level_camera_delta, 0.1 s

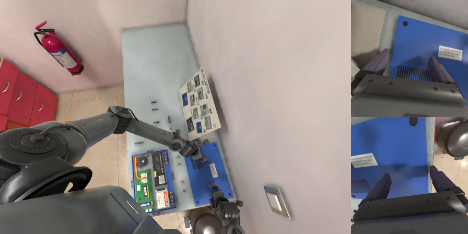R 217 919 -119, -4 98 17, 21 17 -96, 94. L 170 918 125, 55 84 5, 21 -7 -98, 93. Base. Head 41 69. Camera 955, 0 93 36, 100 0 0

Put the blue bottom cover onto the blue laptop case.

R500507501500500500500 L500508499 B500500500 E501500
